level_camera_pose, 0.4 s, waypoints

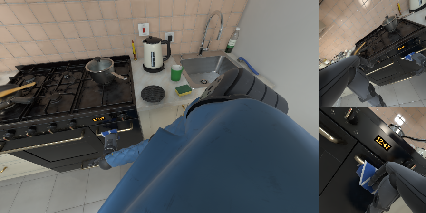R -307 738 341, -9 91 41, -19 -42 89, 51, tips 5 -11 120, 24 57 125, 6 56 124, -13 56 121. L -473 318 45, 0 100 0, 46 0 -89, 96, tips 17 13 122, 29 -106 123, 6 -107 125, -18 -107 121. Camera 1459, 0 76 65, 100 0 0
R423684335491591541481458589051t500500500i500500500m500500500r500500500 L382579261500600500546500411096t500500500i500500500m500500500r500500500

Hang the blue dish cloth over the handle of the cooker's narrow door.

R427676317m500499500
